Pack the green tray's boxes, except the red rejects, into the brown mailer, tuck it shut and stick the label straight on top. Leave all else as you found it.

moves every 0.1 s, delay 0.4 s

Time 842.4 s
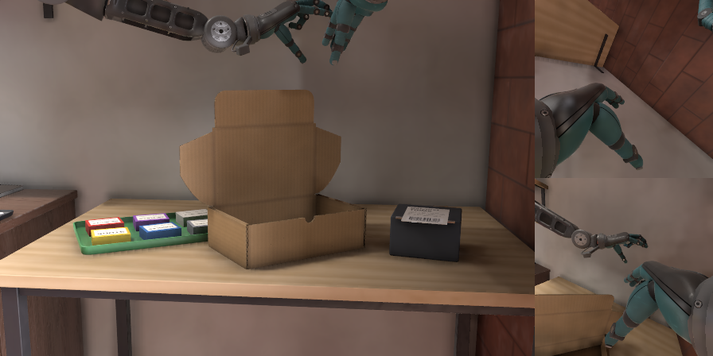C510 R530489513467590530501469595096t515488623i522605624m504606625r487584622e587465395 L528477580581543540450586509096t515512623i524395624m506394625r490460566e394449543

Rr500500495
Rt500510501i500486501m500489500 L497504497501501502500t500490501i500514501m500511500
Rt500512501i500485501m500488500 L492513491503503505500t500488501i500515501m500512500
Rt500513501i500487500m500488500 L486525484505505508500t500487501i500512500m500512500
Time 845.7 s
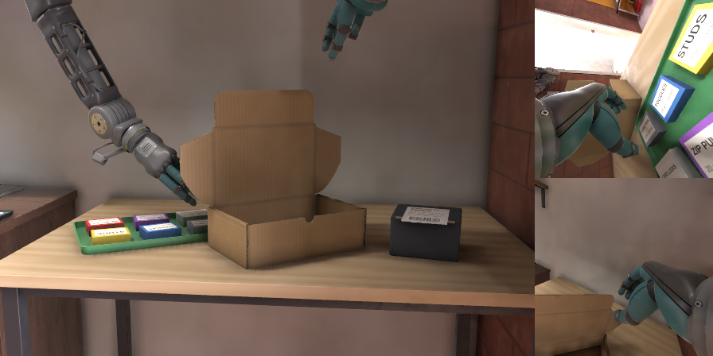C510 R530489513467590530501469595030t515524624i524569625m506569625r490540566e587465395 L461558529567570527463500593070t515496624i524411625m506410625r490460566e385441540

L514525504
L508522502
L502520501
L500518500t500494500i500506500m500506500
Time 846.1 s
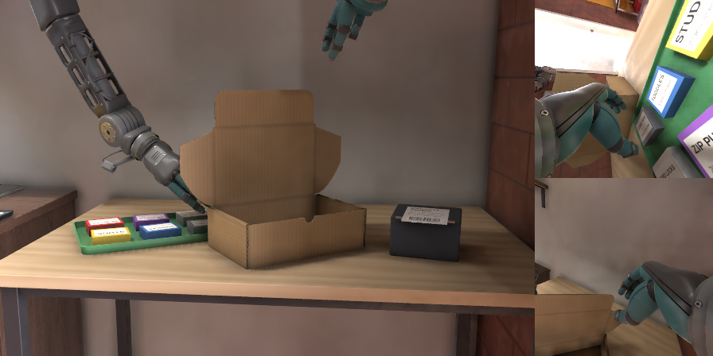C510 R530489513467590530501469595030t515524624i524569625m506569625r490540566e587465395 L468565530567569526464500593070t515496624i524411625m506410625r490460566e392450540

L499511500t500488500i500512500m500512500
L500505500t500488500i500512500m500512500
Lt500497500i501503500m500501500
Lt501490499i501507500m500503499r500500498
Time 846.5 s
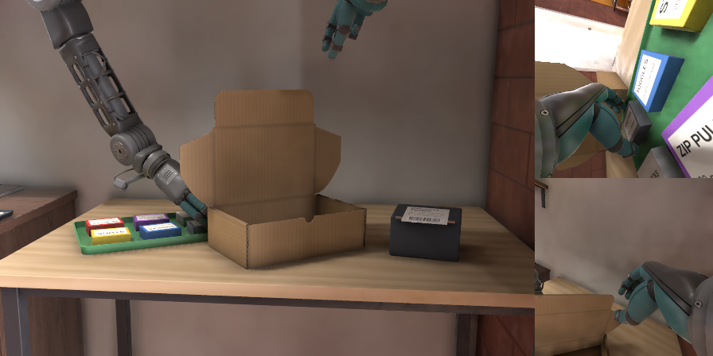C510 R530489513467590530501469595030t515524624i524569625m506569625r490540566e587465395 L471574531567569526464500593070t515495624i524411625m506410625r490460566e397457537

Lt502478496i501512499m500509497r500500497
Lt502474494i501516498m500513496
L499501502502500501500t501477495m500514496r500500497
L499489502t501475494i501518498m500518496r500500497
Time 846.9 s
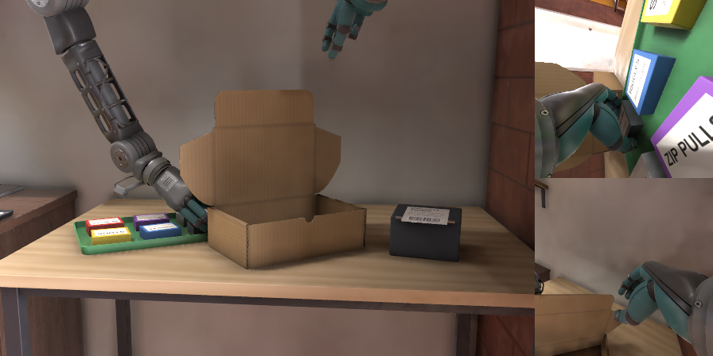C510 R530489513467589530501469595030t515524624i524569625m506569625r490540566e587465395 L471575531568569525464502593054t515486624i522417625m506418625r490460565e398458537

L498473502
L497455501t501473494m500516497r500500497
L494446498500498500500i499514498
L484448490498494499500i499513498m499514497r500499497
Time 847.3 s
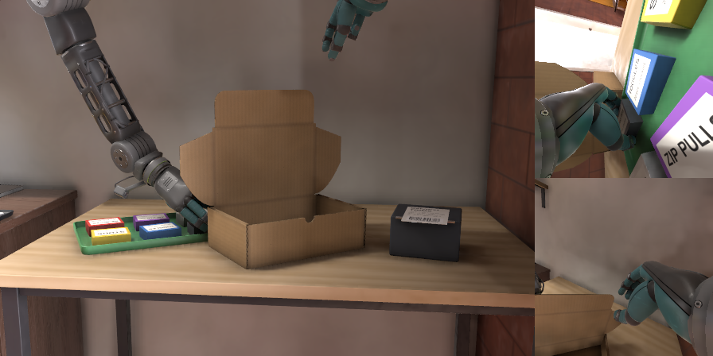C510 R530489513467590530501469595030t515524624i524569625m506569625r490540566e587465395 L471575531567569525464501593049t516483624i522419625m506419625r490460562e397456538

L471456482497490499500t502474494i499512498m499513497
L459469474496486499500t502476495i499511498m499512497
L454479471496484498500r499499499
L455486467496482498500t502477496i499511499
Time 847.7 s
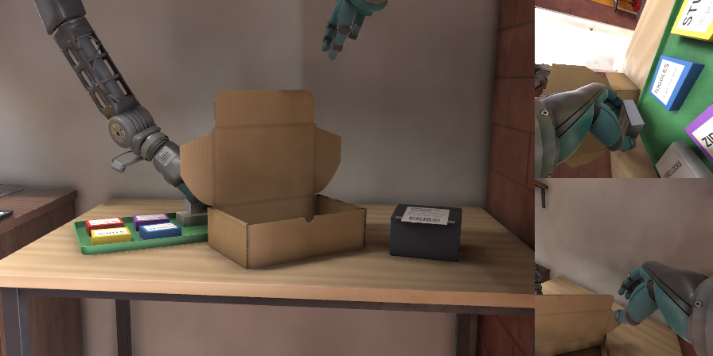C510 R530489513467589530501469595030t515524624i524569625m506569625r490540566e587465395 L469557531566570527462500592048t515485624i524421625m507421625r490460559e385440541

L461489464497481498500r500499499e487486487
L473491460497480499500
L487493457498479500500
L504495452498479501500
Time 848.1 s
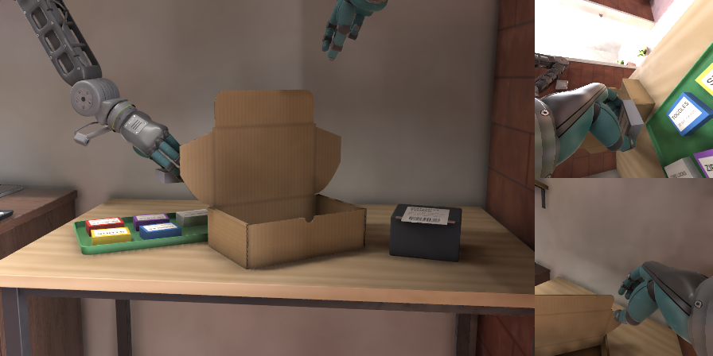C510 R530489513467589530501469595030t515524624i524569625m506569625r490540566e587465395 L452545521561571536444506583049t515485624i523421625m507421625r490458557e375428535

L516497450499480501500t502475495r500499500
L528499452499480501500
L535501457499480502500
L541502468500480502500
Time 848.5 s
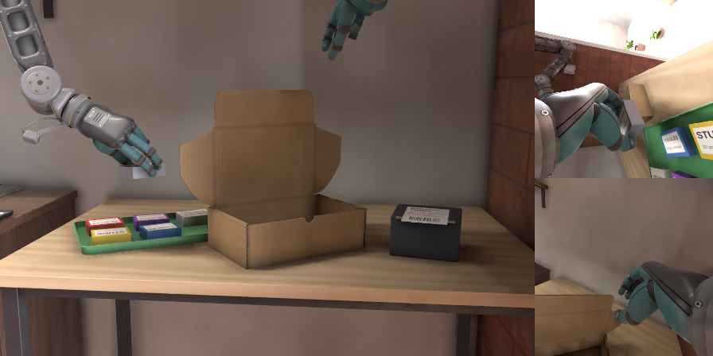C510 R530489513467589530501469595030t515524624i524569625m506569625r490540566e587465395 L443542502547572550421509561049t515485624i523421626m506421625r490458556e371429527

L544503481500480502500t502474494i499512498m499513497e510531445
L546505496500480502500e516531450
L548506509501480502500e521531453
L549507520501480502500e527531456
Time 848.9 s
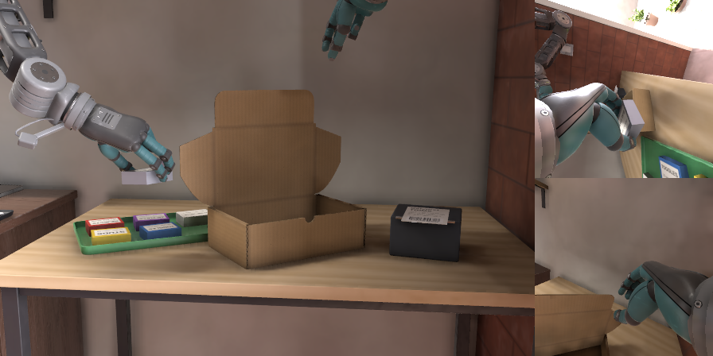C510 R530489513467590530501469595030t515524624i524569625m506569625r490540566e587465395 L454542487532574560408508539049t516485624i523421626m506421625r490457556e370441505

L551507529501480502500e533532461
L551507535502480502500
L551508535502481502500
L551507535502481502500
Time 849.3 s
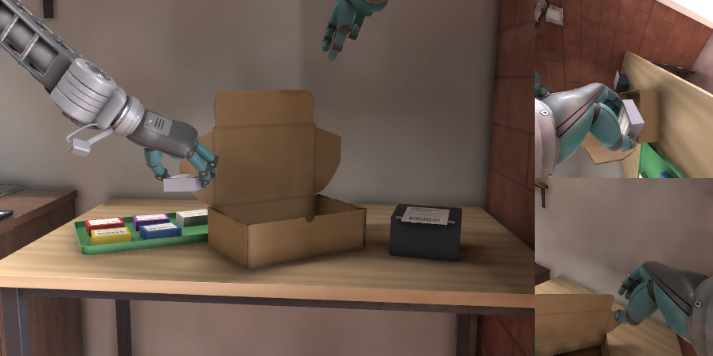C510 R530489513467590530501469595030t515524624i524569625m506569625r490540566e587465395 L474544488509574567400505508049t516484624i523421625m506421625r490457556e378454485

L551507536501480502500e559532481
L550508536501480502500e562533499
L549508535501481501500e563533517
L542506530502484501500e557526526
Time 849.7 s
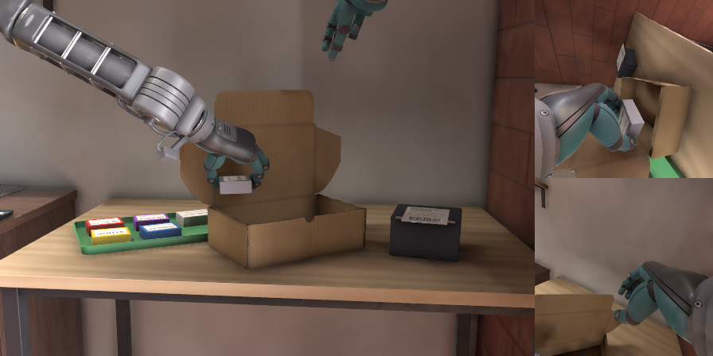C510 R530489513467590530501469595030t515524624i524569625m506569625r490540566e587465395 L491547500490572569401502483049t516484624i523421625m506421625r490457556e397467472

L533504523501487501500e547517520
L518503513500493501500
hold
hold
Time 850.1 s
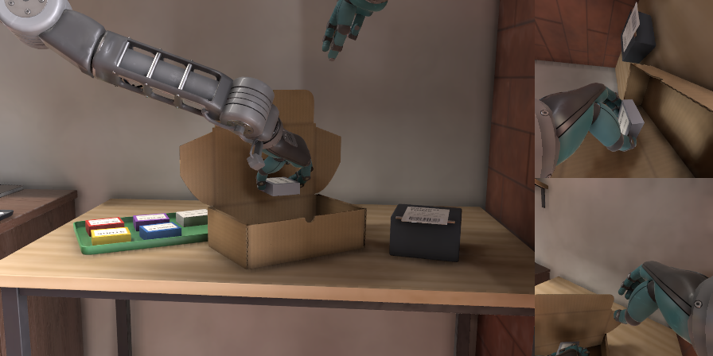C510 R530489513467590530501469595030t515524624i524569625m506569625r490540566e587465395 L512550516468570564411501455049t516484624i523421625m506421625r490457556e422480476

L499500500
L501502500t500475495i500513498m500513497
L501511501
L501522501
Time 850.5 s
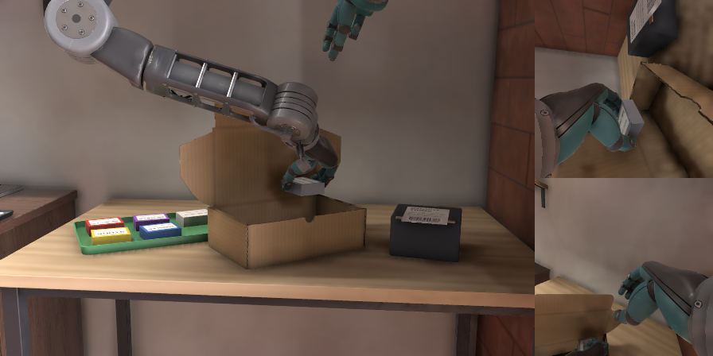C510 R530489513467590530501469595030t515524624i524569625m506569625r490540566e587465395 L517551519463570562414500449049t516484624i523421625m506421625r490457556e429482478

L501534502
L502541502t501476495i499511498m500512497
L501538502
L501530501t502477496m499511498
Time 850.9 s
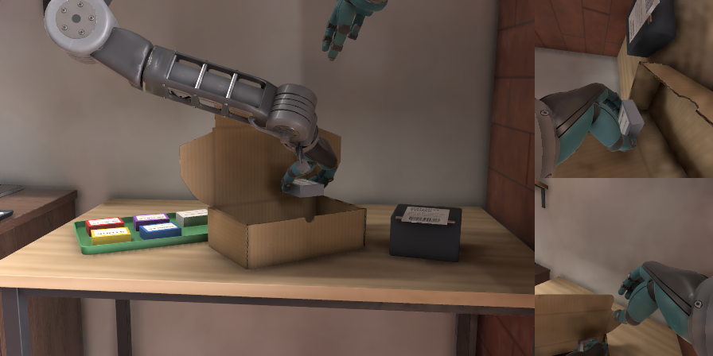C510 R530489513467590530501469595030t515524624i524569625m506569625r490540566e587465395 L517554519464570562414500449049t515485624i523421625m506421625r490457556e430482479

L500523500
L500518500t501482497i499509499m499509498
L500511500t500494500i500503500m500503500
L500505500t500501500i500499500m501499500
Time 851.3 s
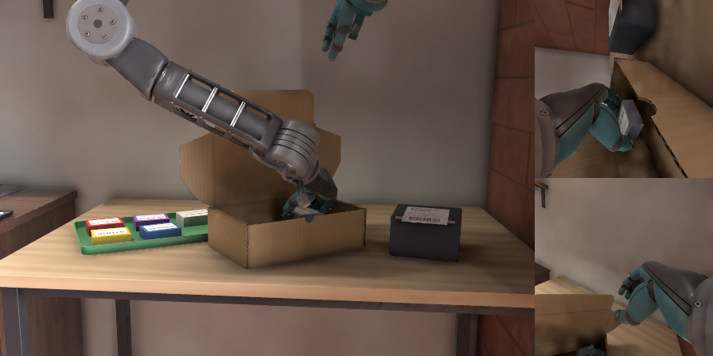C510 R530489513467590530501469595030t515524624i524569625m506569625r490540566e587465395 L518569520464569562414500449049t515485624i523421625m507421625r490457556e439483481

Lt500503500i500497500m501497500
Lt500504500i501494500m501495500
L500501500t500508499i501489500m500491499r500502504
Li502488500m499495500r500501505
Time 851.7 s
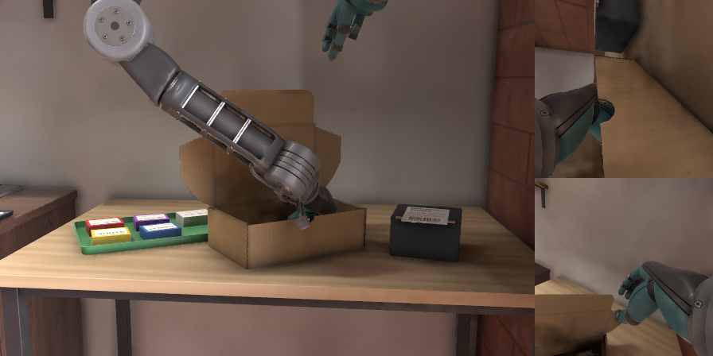C510 R530489513467590530501469595030t515524624i524569625m506569625r490540566e587465395 L518575520464570562414500450051t515486625i523421625m506421625r490457556e442484482

Lt500503500i502488500r500501505
L500497500r500501505
L500484500i503494500r500501505e488500499
L500468500t500499500i501501500r500501504e479499496
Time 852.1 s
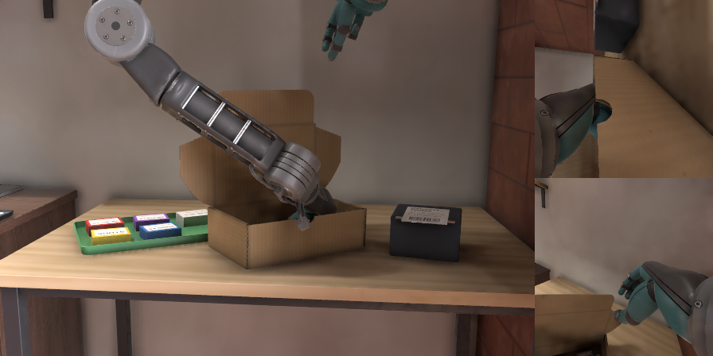C510 R530489513467590530501469595030t515524624i524569625m506569625r490540566e587465395 L518575520464570562414500449063t515493624i522416625m507413625r490458558e442484482

L499454500i500506500e472497492
L496448497500501500500t500502500i499504500m500498500e468495490
L487454491500506500500t500502500i499502500
L476465483500512499500
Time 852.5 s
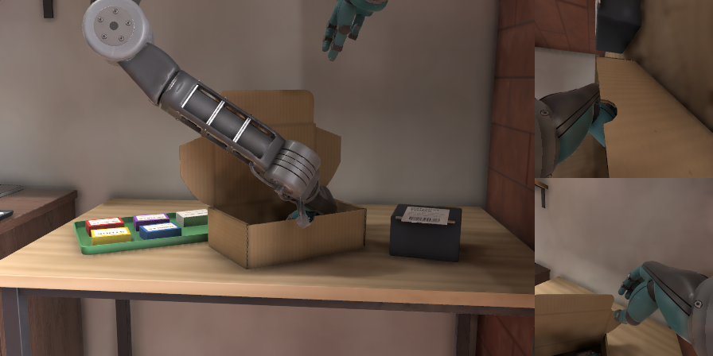C510 R530489513467590530501469595030t515524624i524569625m506569625r490540566e587465395 L518571520464570562414500449070t515494624i525406625m506413625r490459565e438483482

L465479476500516499500
L461488472499519498500
L459493471499520498500
L458494471499521498500
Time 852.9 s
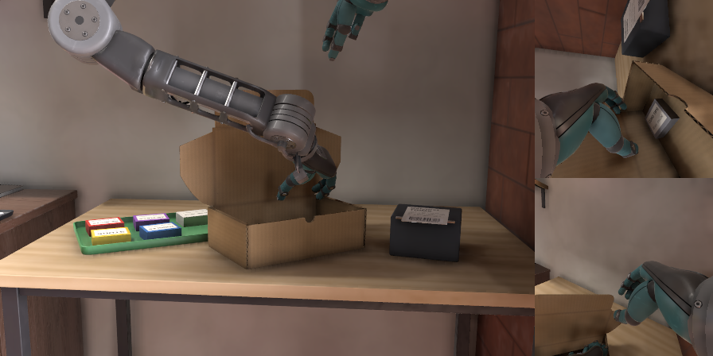C510 R530489513467589530501469595030t515524624i524569625m506569625r490540566e587465395 L513551517469571564410500456070t515495624i524410625m506411625r490460566e422481479

L458494471499521498500
L458494472499520498500
L459494473499520498500
L459494473499520498500
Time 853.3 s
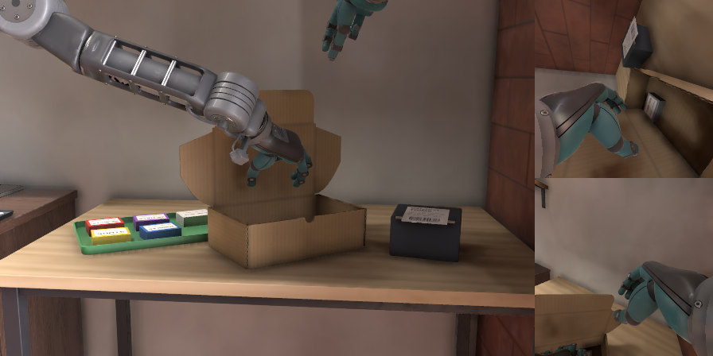C510 R530489513467589530501469595030t515524624i524569625m506569625r490540566e587465395 L500547507487572568402502479070t515496624i524410625m506411625r490460566e398472485

L459494473499520499500e474471533
L458494476499520499500
L458495483499520498500
L456497490499520498500
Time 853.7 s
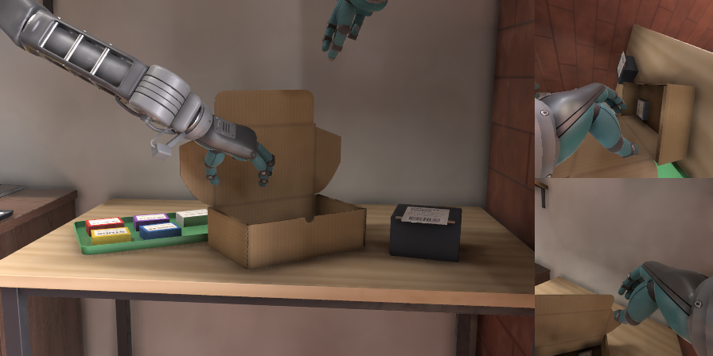C510 R530489513467589530501469595030t515524624i524569625m506569625r490540566e587465395 L484545495509573568400505508070t515496624i524410625m506411625r490460566e382459496

L455498501500520498500
L455500511501520498500
L458504521501520499500
L463509528502520500500
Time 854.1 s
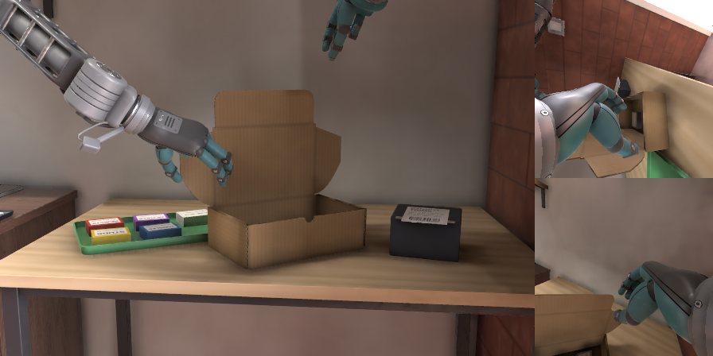C510 R530489513467589530501469595030t515524624i524569625m506569625r490540566e587465395 L466542486532573560408508539070t515496624i524410625m506411625r490460566e375447510

L471516536503520500500
L479521543504520500500
L486526548504519501500
L490527549505518502500
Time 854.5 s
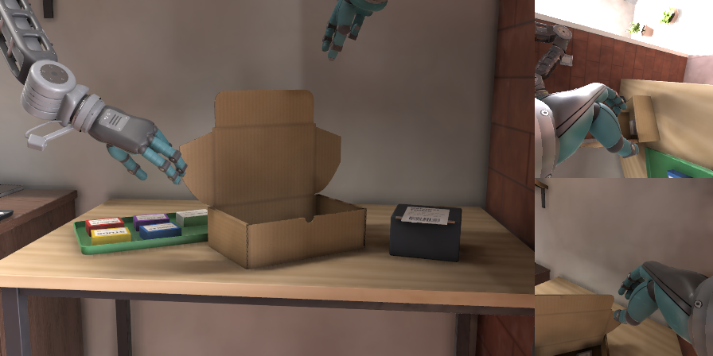C510 R530489513467589530501469595030t515524624i524569625m506569625r490540566e587465395 L451543491547572551421509560070t515496624i524410625m506411625r490460566e373436525

L493524542504516502500
L495517531503512502500
L497509516501506501500
hold
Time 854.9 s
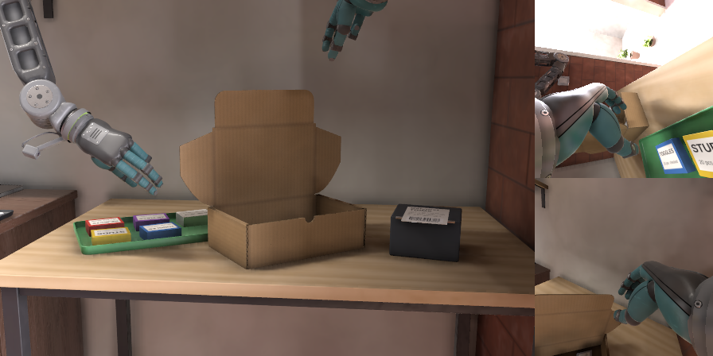C510 R530489513467590530501469595030t515524624i524569625m506569625r490540566e587465395 L443552508559570540440504580070t515496624i524410625m506411625r490460566e377434534

L500500499500500500500
L501500500
hold
hold
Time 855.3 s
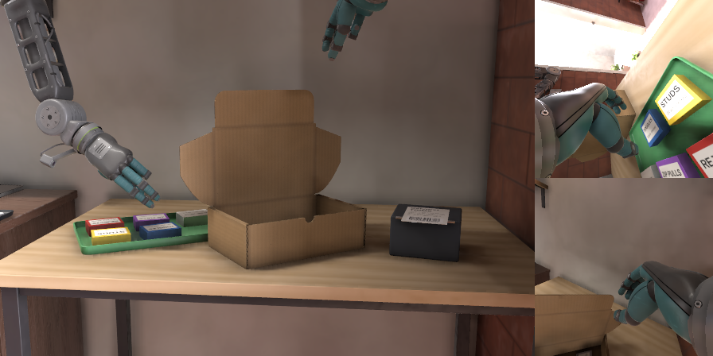C510 R530489513467590530501469595030t515524624i524569625m506569625r490540566e587465395 L441557519563570534453500588070t515496624i524410625m506411625r490460566e379436537

hold
L501500500
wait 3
L505508503
L510517506
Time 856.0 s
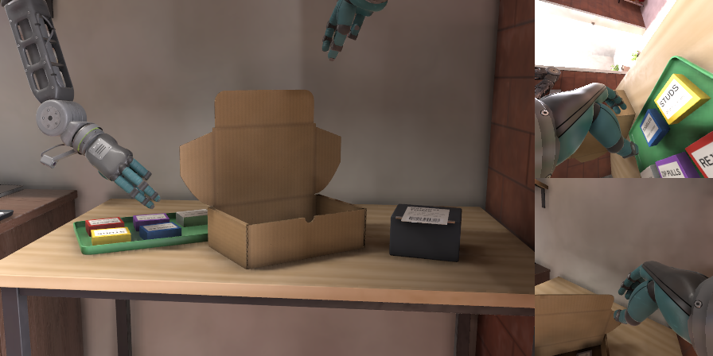C510 R530489513467590530501469595030t515524624i524569625m506569625r490540566e587465395 L442558519563570534452500588070t515496624i524410625m506411625r490460566e379436537

L513523508500501500500
L511525507
L506524505
L503521501
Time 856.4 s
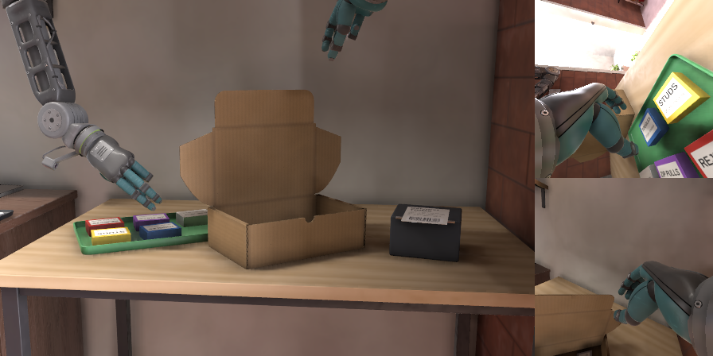C510 R530489513467590530501469595030t515524624i524569625m506569625r490540566e587465395 L444562520563569534453500588070t515496624i524410625m506411625r490460566e381439536

L501518500
L500516500t500494500i500507500m500506500e510513499
L500511500t500488500i500513500m500512500
L500505501t500488500i500512500m500512500
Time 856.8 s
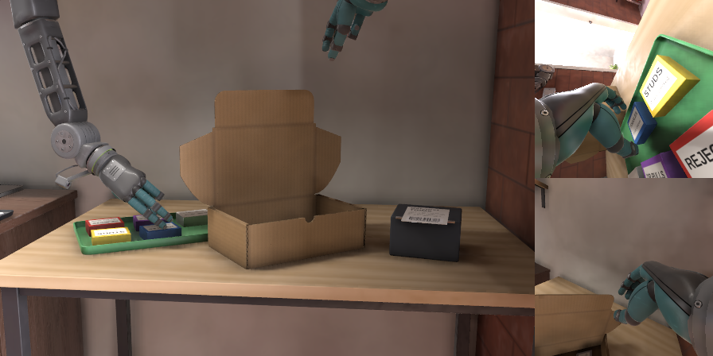C510 R530489513467590530501469595030t515524624i524569625m506569625r490540566e587465395 L447570522564569533453500588070t515496624i524410625m506411625r490460566e386448535

Lt500497500i500502500m500502500
Lt501488499i499504500m500504499r500500498
Lt502477496i499510499m500509497r500500497
Lt502472494i499514498m500513496
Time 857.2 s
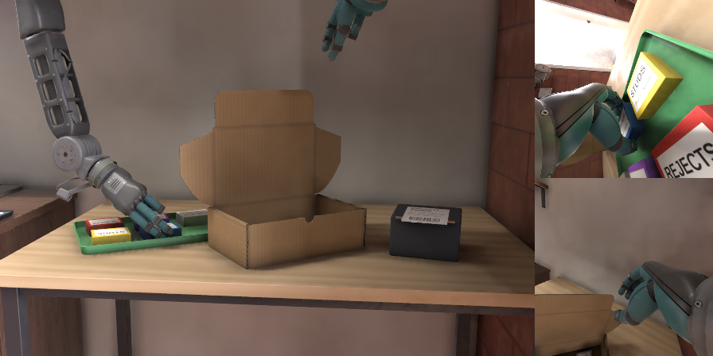C510 R530489513467590530501469595030t515524624i524569625m506569625r490540566e587465395 L447575522564570533453500588052t515488624i524420625m506420625r490460566e389452534

Lr500500497
Lt502472493i499517497m499516496r500500497
L499500499
Lr500500497
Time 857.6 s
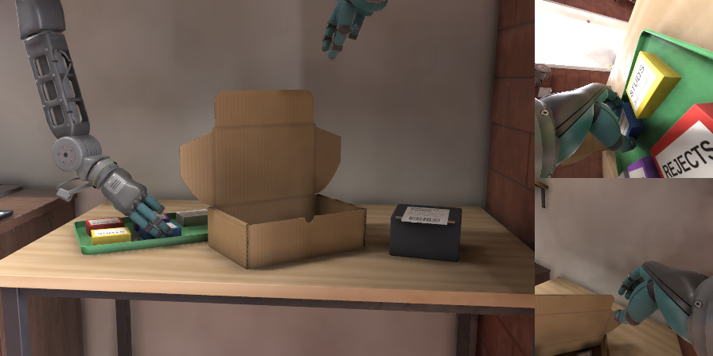C510 R530489513467590530501469595030t515524624i524569625m506569625r490540566e587465395 L447575522563570533453500588049t515484624i524421625m506421625r490460563e389452534

Lm500515497
hold
Lt502473495i499514498m500513497r500499498
Lt501475495
L500493500t501477496i499512498m500511497r500499498
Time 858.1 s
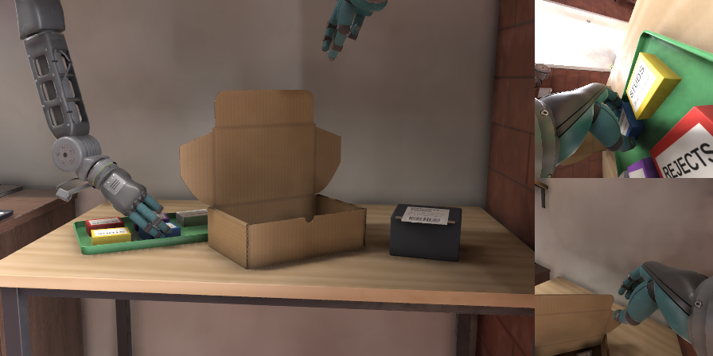C510 R530489513467590530501469595030t515524624i524569625m506569625r490540566e587465395 L447575522563570533453500588048t515485624i524421625m506421625r490460559e389452534

L500480500t501479497i499511499m500510498r500499499
L499464500t501480497
L499452499500499500500i499510499r500499499
L498447490499496499500t502478496i499511499
L497450478498491499500t502477495i499512498m499511497
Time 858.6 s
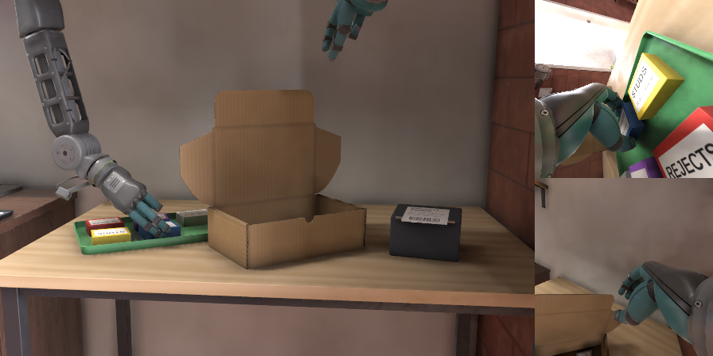C510 R530489513467590530501469595030t515524624i524569625m506569625r490540566e587465395 L447571521563570533453500588049t515486624i524422625m507421625r490458557e387449535

L496460466496486498500t502476495
L495472459495483498500t502475495i499513498m499512497
L497481458496481498500t502473494i499514498m500513497
L501487460497480499500t502472494
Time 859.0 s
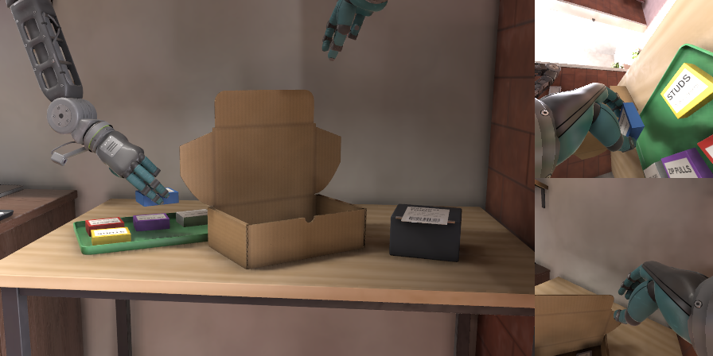C510 R530489513467589530501469595030t515524624i524569625m506569625r490540566e587465395 L445549516560570538446502584049t515486624i524422626m506421625r490457556e378432537

L508491464497480499500
L515493467497480499500t502473495e497519478
L522496470498481500500
L528498472498481501500t502475495i499512498m499512497
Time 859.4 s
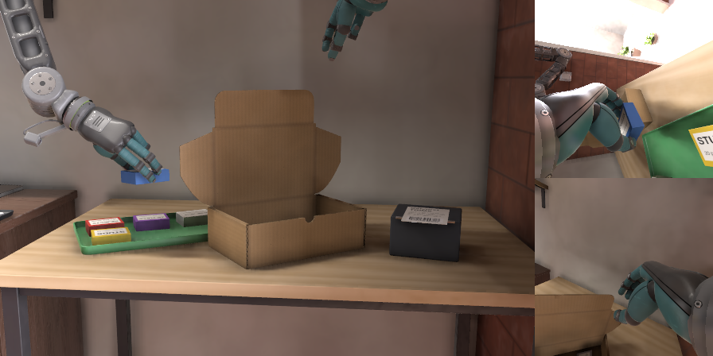C510 R530489513467589530501469595030t515524624i524569625m506569625r490540566e587465395 L445542500550572549425507566049t515485624i524422626m507422625r490457556e373430532

L533500477499481502500t502477495m499511497
L536501482499480502500t502478496i499511498m499510498
L537502490500480502500
L536504496500480502500t502477495
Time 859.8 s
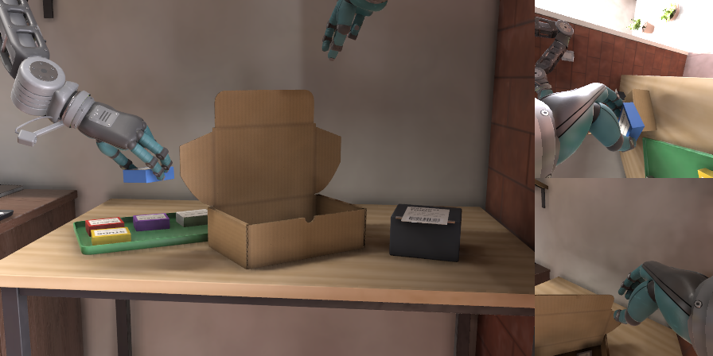C510 R530489513467590530501469595030t515524624i524569625m506569625r490540566e587465395 L453541489535574558410509543049t515485624i524422625m507422625r490457556e373439521

L535505503501481502500t502475495i499512498m499511497
L535506510501481502500
L535507517502481502500t502473495i498514498m500513497e524528471
L534509522502480502500t502473494e527528474
